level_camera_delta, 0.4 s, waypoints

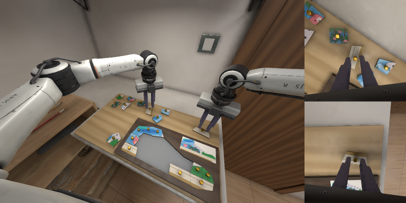R 244 407 276, 0 100 -1, 83 0 -56, 24. L -15 407 422, 0 100 1, 96 0 29, 24. Base. Camera 464, 0 67 75, 100 0 0

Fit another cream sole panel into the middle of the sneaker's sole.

R500500500500500500500 L500520499499500500500 B500500500
